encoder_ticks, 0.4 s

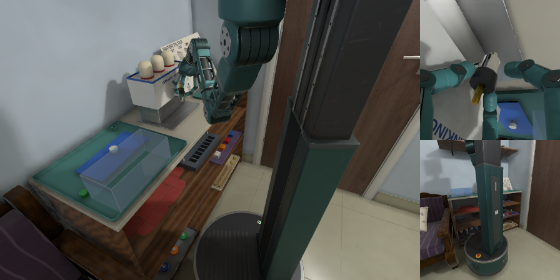R joints 68 29 109 9 -89 -162, 329 -439 923, 35 -1 -94, -25 96 -10, 40, tips 0 -29 153, 24 14 152, -24 14 152. Torso joints 609. Base. Camera 127 516 1362, 6 -79 -61, -100 -7 -2
2818,2379,3285,2150,1033,207,40,0,-29,153,24,14,152,-24,14,152,609,0,0,2048

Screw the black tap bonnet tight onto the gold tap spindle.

2813,2373,3291,2173,1065,139,41,0,-28,152,25,15,152,-24,14,153,609,0,0,2048
